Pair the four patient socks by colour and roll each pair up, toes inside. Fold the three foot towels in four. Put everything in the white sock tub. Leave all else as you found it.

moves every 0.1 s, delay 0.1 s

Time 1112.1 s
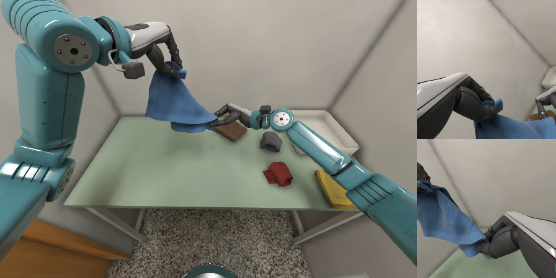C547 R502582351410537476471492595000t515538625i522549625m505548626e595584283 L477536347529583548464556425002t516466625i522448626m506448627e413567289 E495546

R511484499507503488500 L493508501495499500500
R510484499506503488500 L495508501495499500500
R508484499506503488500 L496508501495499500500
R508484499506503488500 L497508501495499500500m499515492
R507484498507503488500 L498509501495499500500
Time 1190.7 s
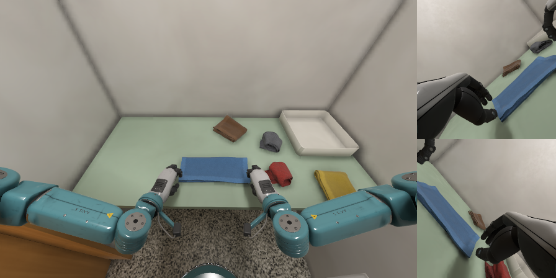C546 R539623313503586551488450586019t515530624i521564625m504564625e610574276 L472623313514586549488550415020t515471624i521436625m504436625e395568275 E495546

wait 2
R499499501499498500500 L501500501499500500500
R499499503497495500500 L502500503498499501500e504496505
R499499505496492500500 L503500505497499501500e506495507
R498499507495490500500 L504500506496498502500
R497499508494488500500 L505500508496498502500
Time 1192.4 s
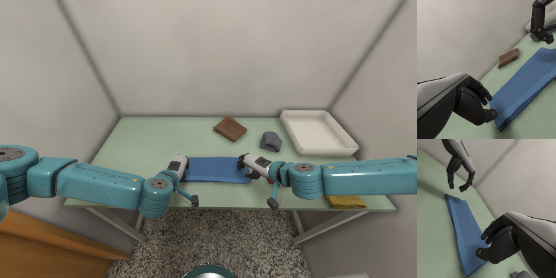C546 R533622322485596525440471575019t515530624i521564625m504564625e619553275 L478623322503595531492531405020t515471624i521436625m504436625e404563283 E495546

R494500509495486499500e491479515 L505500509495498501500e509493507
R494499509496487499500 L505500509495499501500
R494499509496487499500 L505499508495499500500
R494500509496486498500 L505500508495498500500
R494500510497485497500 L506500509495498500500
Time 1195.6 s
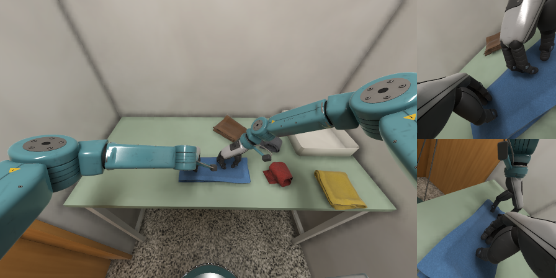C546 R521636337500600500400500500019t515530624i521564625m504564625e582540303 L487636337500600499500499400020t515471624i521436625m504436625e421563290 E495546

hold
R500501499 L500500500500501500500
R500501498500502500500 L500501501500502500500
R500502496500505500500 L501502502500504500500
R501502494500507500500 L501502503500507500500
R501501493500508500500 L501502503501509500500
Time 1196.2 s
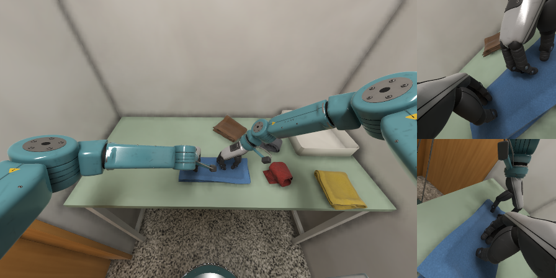C546 R521637336500600500400500505019t515530624i521564625m504564625e582540303 L487637338500600499496499400020t515471624i521436625m504436625e421563290 E495546

R501501492500509500500 L501503504501510500500
R501501492500510500500 L502503504500510500500
R501501492500511500500 L503502504500510500500
R500501491500511500500t500499500 L504502504500510499500i500499500
R500501491500510500500i500500501 L504502504500511499500m500499501
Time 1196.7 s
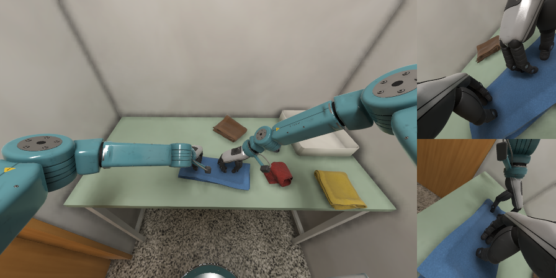C546 R522637332500600500403500522019t515530624i521564625m504564625e585536302 L488637340500600501478500402020t515471624i521436625m504436625e419562290 E495546

R501502492500510500500t501499500 L503502503500511500500
R501502495500507500500 L504502503500510500500
R500501498 L503502503500508500500t499499500
Ri500501500 Li500498500
hold
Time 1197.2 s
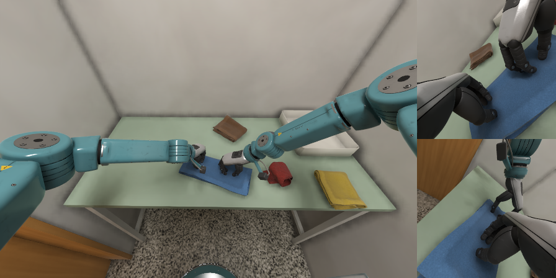C546 R522637329500600500406500534020t515529624i521564626m504564625e585534302 L490637341500600501462501408020t515471624i521436625m504436625e419561290 E495546

Lt500499500m500498500
Li500499501
Ri500501500m500501501
hold
Ri500501499 Lm499499501
hold
hold
Lm500499501
Ri500500501 Lt500501500
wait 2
L501502500499501500500
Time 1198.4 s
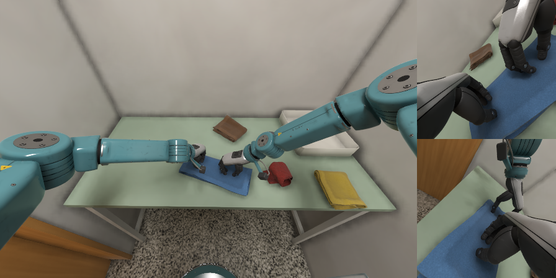C546 R522637329500600500406500534020t515529624i521564625m504564626e585533302 L490637342500600501462501408020t515470624i521436626m504436626e419561290 E495546

R499501500 L501502500499502500500m501499500
R498500499500503501500m500500499 L502502501499504500500
R499501497500505501500e505501498 L503502501499505500500
R501501494500507500500e509505497 L504502502500506500500
R502502493500509499500t500500501e512507496 L505503502500507500500
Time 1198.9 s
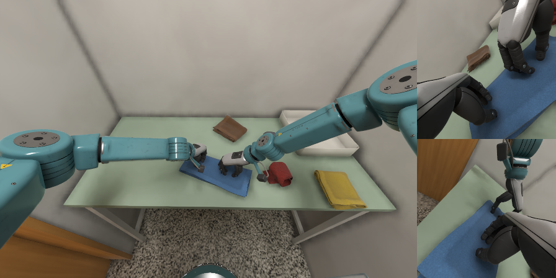C546 R521637328499600500408499539020t515529624i521564625m504564625e586534302 L491637342500600500456500410020t515471624i521436626m505436625e419560291 E495546

R502502492500509499500m500501501e512508496 L506503502499508500500
R501501493500510500500e511509496 L506502502499508500500i500499500m499498501
R501501493499510500500e512510495 L507502501499508500500
R500501494500510500500t501500499e514513494 L507503501499509500500
R500502494500510500500t501499499i501500500e513516494 L507503501499509500500i501499500
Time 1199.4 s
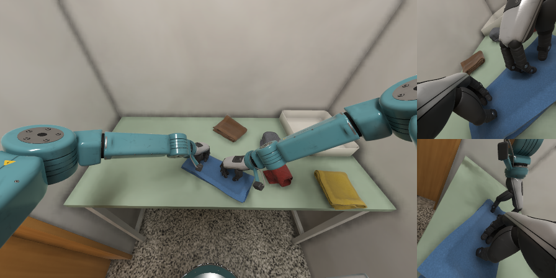C546 R522637324500600500416500554020t515530625i521564626m504565625e592537299 L493637343500600499444500417020t515471624i521436625m504436625e421558292 E495546

R500502493500509500500m500499500e514518493 L507503502500509500500
R500501493500509500500e514519492 L508502502500509500500t501500501
R501501494500510501500 L509502502500510500500t501499500
R501502494500510501500 L509503501499510500500t501499500
R500502495500509500500 L508503501499509500500
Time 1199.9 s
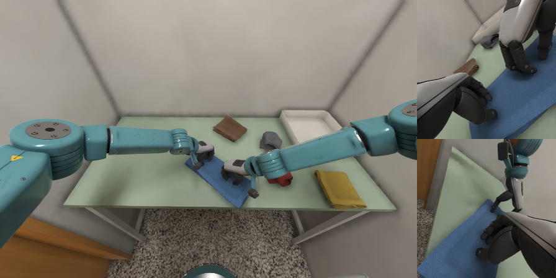C546 R521635324500600500426500567020t515529624i522564625m504564625e597544299 L495636347500600500431500428020t515471625i522436625m504436625e423555296 E495546

R500501496500507500500i499500500 L507502501500507500500m501498500
R500501497500505500500t500499501 L505502500500505500500i500498500
hold
Lm500498501
Li499499501
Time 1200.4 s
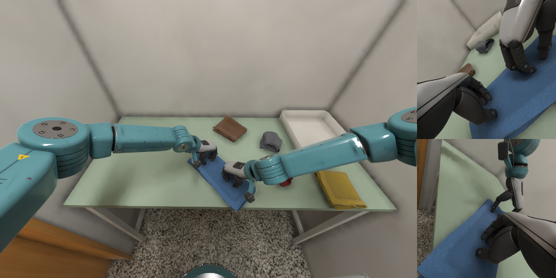C546 R521635322500600500432500574020t515529625i521564625m504564625e598547298 L498636348500600500424500435020t515470625i521435625m505435625e426554297 E495546

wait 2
R499502500500502500500 L502503500500502500500
R499502498500504501500t500499500 L503503500500503500500m499499501
R499502496500506501500 L505503500499505500500t500501500
R500501496500508500500 L508503500499507500500i500499500m500499501
R499501495499509500500 L509503500499508500500
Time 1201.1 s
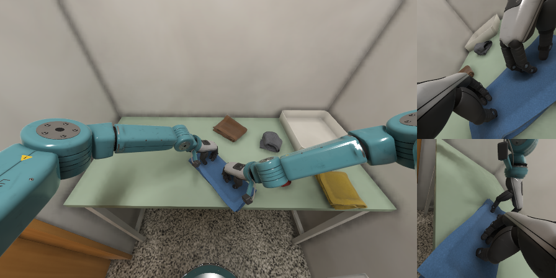C546 R522637318500600500438500578020t515529625i521564625m504564625e600550294 L501637345500600500421500439020t515471624i521436626m504435625e429556294 E495546

R499502495499510501500 L509503499500509500500i501499500e510506500
R499502495500511501500i501500500 L510502499500510500500
R499501494500511500500m499500500 L512502499500510500500
R499501494500511500500 L512503499499510500500t499500499m500499500
R499502495500511500500 L511503498499510500500
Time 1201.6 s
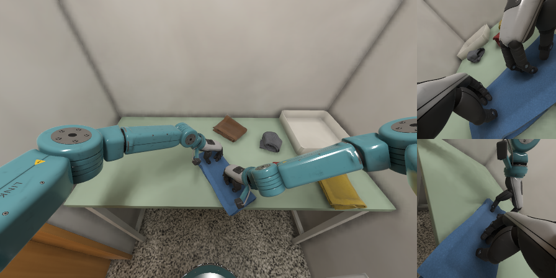C546 R522637315500600499453501588020t515529625i522564625m504564625e599555294 L506638346500600500412500453020t515471624i521436625m504436626e433560293 E495546

R499502495500511501500 L511503498499511500500
R499501495500510501500 L512502498500511500500
R499501496500510500500m501501500e492506503 L513502498500511500500t501497500i500502500m500501500
R499501496500511500500e491506504 L513502498500511500500t501490498i499507498m500503499
R499502496500510500500i499500500e492507503 L512502498499510500500t502484496i499510497m500505498
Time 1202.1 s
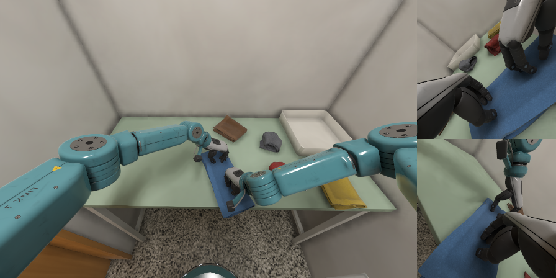C546 R522637312500600499470501595020t515529624i522564625m504565625e597559294 L511638345500600500404500471018t515470624i521437625m504437625e440565292 E495546

R499502497500509501500e494507501 L511502498499509500500m500504499
R499501498500507501500t501499500 L510502498500507500500t500495499i500503499m500502500
R500501498500505500500m500499500 L507502497500505500500t500500501i500501500m500500501
R499502499500503500500 L504501498t500502501i500500501m500499501
Lt500503501i500499501m500499501
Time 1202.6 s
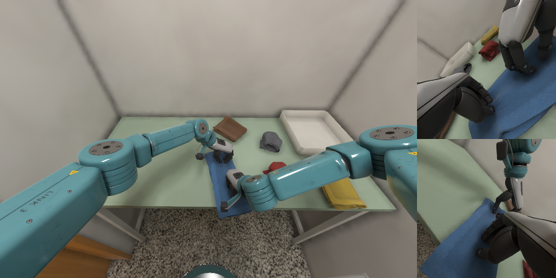C546 R522637311500600499482501598020t515529624i521564625m504565625e594561295 L516638345500600500401500483005t516462623i521443624m504442624e449567291 E495546

R499501501
Lt499502501
Lt499503501m500499501
R500502500 L500502498i501498501
R500502498i501500500 L500502497
R500501497t499500500 L500502496
R500501496 L500502495
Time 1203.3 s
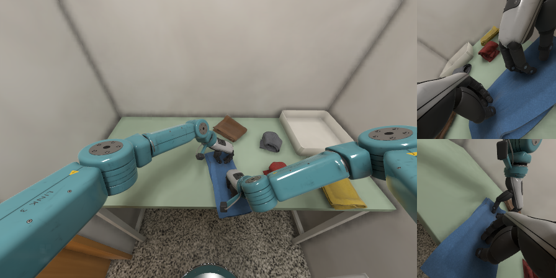C546 R522637310500600499483501599020t516529624i521564625m504564625e594562295 L516638344500600500401500483009t515465623i521442625m504441624e449567291 E495546

R500501497 L500502496
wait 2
Lt500502501
Rt501499500
Ri499499499
R500501501501500501500t501496500i499503499m500503500
R500498500503500501500t500489500i499510499m499510500
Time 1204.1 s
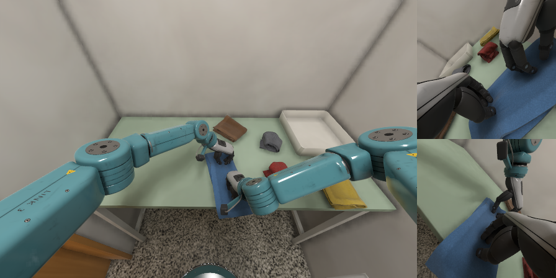C546 R522637309500600499483501599020t515529624i521564625m504564625e594562294 L516638343500600500401500483009t515465624i521441625m504441624e448567291 E495546

R500493500505500501500t500482500i500517500m499517501
R499486499508499502500t500476499i500523499m500523499
R500483498511499502500t500481499i500517500m500518499
R501486496513499502500t500491500i500508501m501509500e501503499
R501490494514499503500t500499500m500502500e499507498
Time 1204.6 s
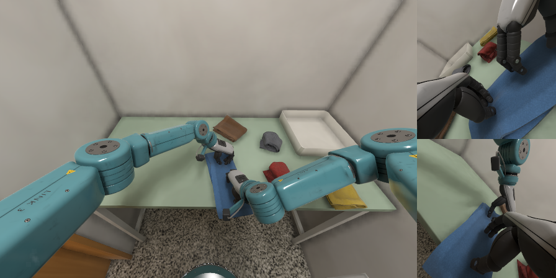C546 R522632308498599510482489598068t515505624i521588624m504588625e596562293 L516638343500600500401500483009t515465624i521442625m504441624e448567291 E495546

R501494492515498503500t500501501e498512496 L500502499
R501496490515498503500m500499500
R501497488515499503500e500521491
R502498487515499503500t500501500e502526485
R502499486515499503500e504528482
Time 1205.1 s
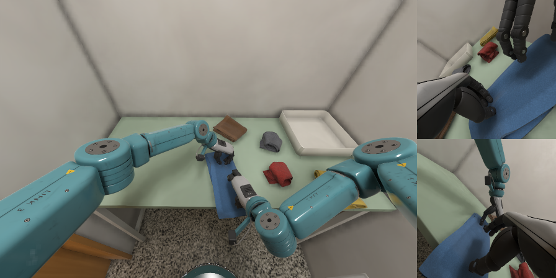C546 R523628305492593536481463591071t515504625i521590625m504590625e595569291 L516637343500600500401500483009t515465624i521442625m504441624e448567291 E495546

R502500485515499503500e505528480
R502500485515499504500e504526480
R503500485515499504500e504523479
R502501485515498503500e504522478
R502501485515498503500e504521477
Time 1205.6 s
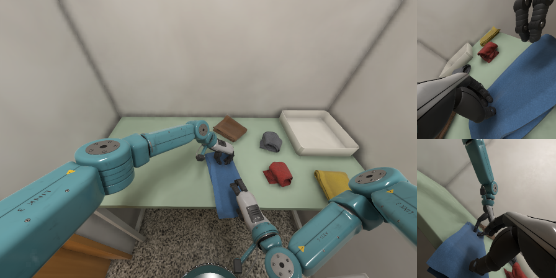C546 R524627298486579559483439577070t515505624i521590625m504590625e597583281 L516638343500600500401500483009t515465624i521442625m504441624e448567291 E495546

R502502486515499504500e503519478
R503503486515499504500e502517478
R503505486515499504500e502517477
R503507485514499504500e501517476
R503509485514499504500e500516476
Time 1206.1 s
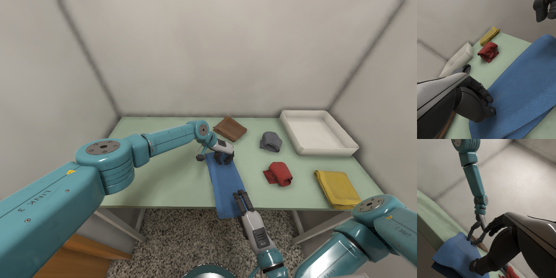C546 R525628291480559578486420558070t515505624i521590625m504590625e599593269 L516638343500600500401500483009t515465624i521442625m504441624e448567291 E495546

R503511485515498504500e497515477
R503513485515498504500e495515477
R503514487514499504500e493515478
R503515490514499504500e491515479
R502515493514499504500e488515481
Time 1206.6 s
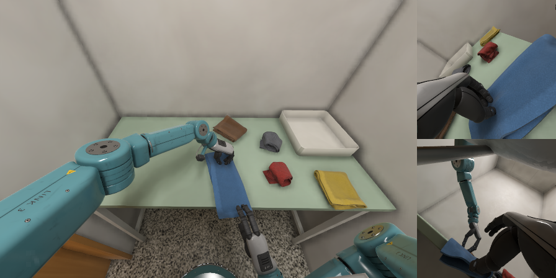C546 R526633284475535590491406534070t515505624i521590625m504590625e597601257 L516638343500600500401500483009t515465624i521442625m504441624e448567291 E495546

R501517497515500504500e482516481
R500518501516500505500e477516483
R499516505512500504500e478513487
R498511509508500502500e484508493
R495505517e492504496
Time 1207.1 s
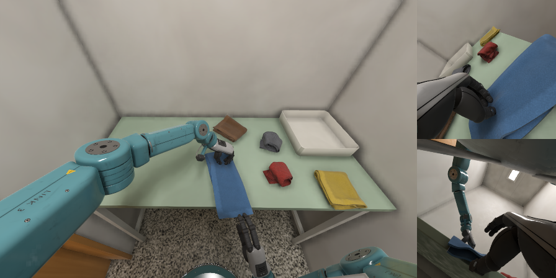C546 R526640283473508596498400508070t515505624i521590625m504590625e587609248 L516638343500600500401500483009t515465624i521442625m504441624e448567291 E495546

R493501525e497502498
R493499525e499501498
R494498520e499500498
R496498511e500500499
hold
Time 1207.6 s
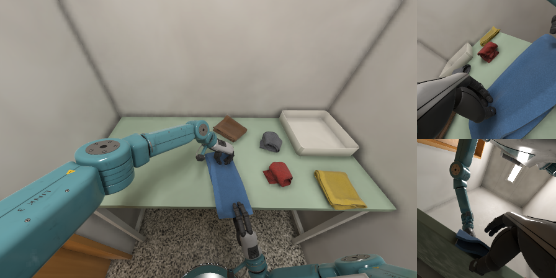C546 R523641293473504596499400504070t515505624i521590625m504590625e585610246 L516638343500600500401500483009t515465624i521442625m504441624e448567291 E495546

hold
hold
R501499499
R501498498500501500500e503500495
R501497498e504500492
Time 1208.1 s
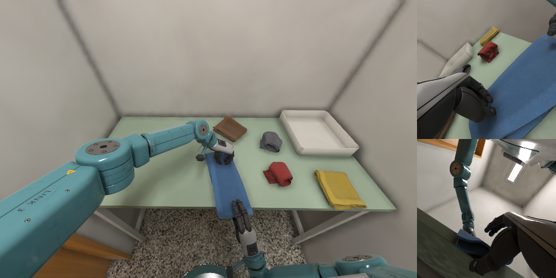C546 R523640294473505596499400504070t515505624i521590625m504590625e585610246 L516638343500600500401500483009t515465624i521442625m504441624e448567291 E495546

R501495497499501500500e505499492
R501494497e507498495
R501493496500500500500
R501493497
R501493497
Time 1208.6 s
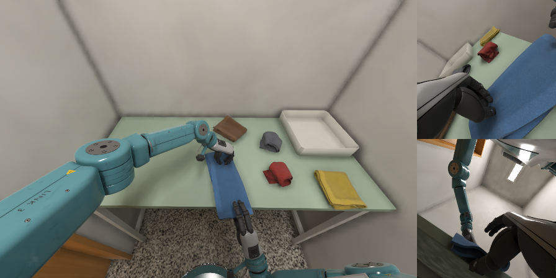C546 R524637292474505596499400505070t515505624i521590625m504590625e588610243 L516638343500600500401500483009t515465624i521442625m504441624e448567291 E495546

R500493498
R500493499
R500495500 Lt500501500
R501497500
R500498500
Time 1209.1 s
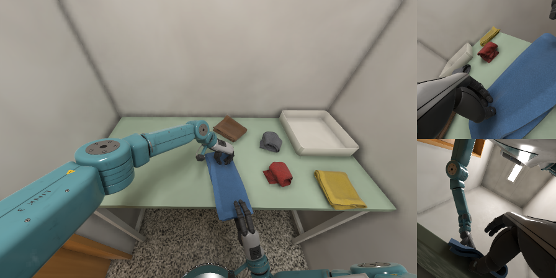C546 R524634291474505596499400505070t515505624i521590625m504590625e591609243 L516638343500600500401500483009t515465624i521442625m504441625e448567291 E495546

hold
R500500500
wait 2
R500501500t500505500i500496500m500495500
R500502500
R500503500i500496500m500495500
Rt500504500i500495500m500495500
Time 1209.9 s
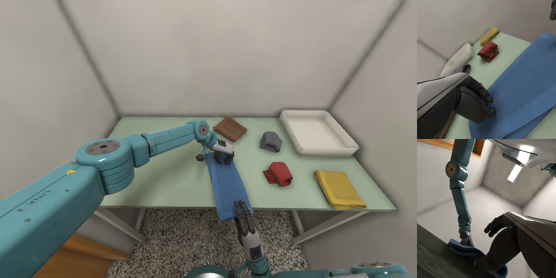C546 R524634291474505596499400505063t515508624i521587625m504586625e591609243 L516638343500600500401500483009t515465624i521442625m504441625e448567291 E495546

R500502500t500504500m500495500
R500503500t500504500i500495500m500495500
R500503500t500504500i500495500m500495500
R500502500t500504500i500495500m500495500
R500502500t500504500i500495500m500495500
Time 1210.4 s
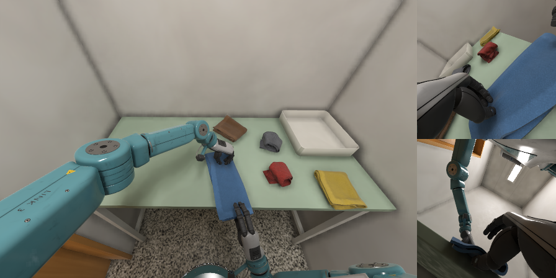C546 R524635291474505596499400505051t516513624i521580625m504579625e590609243 L516638343500600500401500483009t515465624i521442625m504441625e448567291 E495546

R500503500t499504500i500495500m500495500
R500503501t499504500i500495500m500495500
R500503501t500504500i500495500m500495500
R500502500t500505500i500495500m500495500
R500502500t500505500i500494500m500495500
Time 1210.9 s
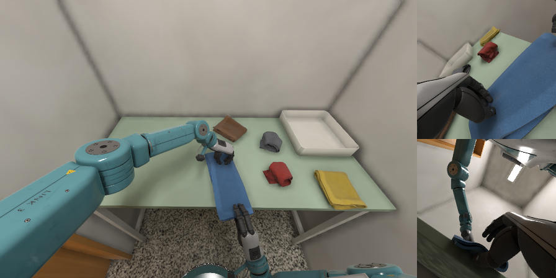C546 R524637291474505596499400505037t515519625i521572626m504571625e589609243 L516638343500600500401500483009t515465624i521442625m504441625e448567291 E495546

R500502500t500505500i500494500m500495500
R500503500t500505500i501494500m500495500
R500503500t500505500i501494500m500495500
R500502500t500505500i500494500m500495500
R500502500t500505500i500494500m500495500
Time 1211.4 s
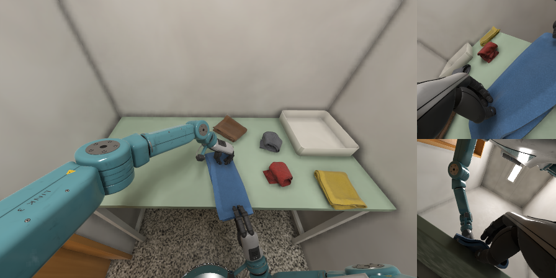C546 R524638291474505596499400505021t515526625i521563626m504563625e588610242 L516638343500600500401500483009t515465624i521442625m504441625e448567291 E495546

R500503500t500505500i500494500m500495500
Rt500506500i500494500m500495500
R500502500t500506500i500494500m500495500
R500503500t500506500i500493499m500495500
R500503500t500506500i500493499m500495500
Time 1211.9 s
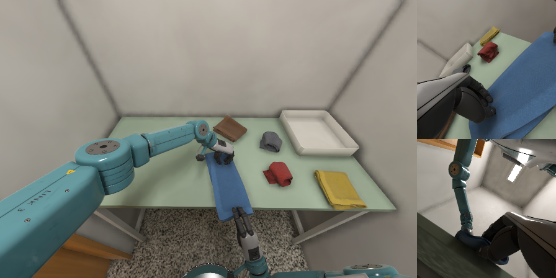C546 R524639291474505596499400505006t515534625i521554626m504555625e587610242 L516638343500600500401500483009t515465624i521442625m504441625e448567291 E495546

R500502501i500493498m500494500
R500502501t500504499i499496499m500493499
Rt500514496i498492497m500495497
R500501500t502527491i497484493m501492495
Rt504538484i497477489m501489493
